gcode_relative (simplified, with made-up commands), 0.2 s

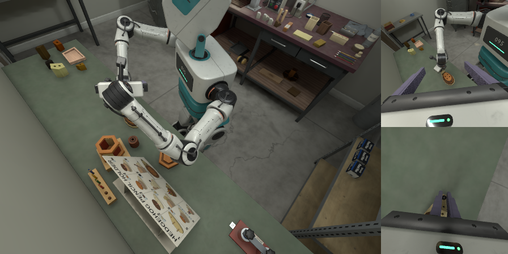R 488 -160 886, 21 -28 -94, -81 -59 -1, 14. L 433 79 1267, -11 -79 -60, -97 21 -10, 128. Base. Camera 445 646 1789, -27 -47 -84, -91 41 7

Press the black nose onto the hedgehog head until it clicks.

T1 G91 G1 X0.2 Y0.1 Z-5.2 A0.0 B0.0 C0.0 S0.2
